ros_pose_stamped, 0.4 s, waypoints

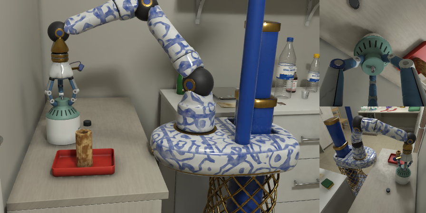R 540 -123 934, 0 0 -100, -15 99 0, 45, tips 0 -29 146, 26 15 146, -27 16 146. Camera 434 1185 1310, -19 -94 -29, -98 19 3
pose: {position: {x: 0.5398, y: -0.1228, z: 0.9337}, orientation: {x: 0.074, y: -0.997, z: 0.001, w: 0.000}}
gripper: {position: 0.0446}
thumb: {thumb_x: 0.0000, thumb_y: -0.0295, thumb_z: 0.1460}
index: {index_x: 0.0263, index_y: 0.0152, index_z: 0.1461}
middle: {middle_x: -0.0268, middle_y: 0.0157, middle_z: 0.1459}

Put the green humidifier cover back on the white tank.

pose: {position: {x: 0.5399, y: -0.1229, z: 0.9347}, orientation: {x: 0.078, y: -0.997, z: 0.001, w: 0.000}}
gripper: {position: 0.0502}
thumb: {thumb_x: 0.0000, thumb_y: -0.0330, thumb_z: 0.1466}
index: {index_x: 0.0279, index_y: 0.0167, index_z: 0.1465}
middle: {middle_x: -0.0285, middle_y: 0.0169, middle_z: 0.1463}
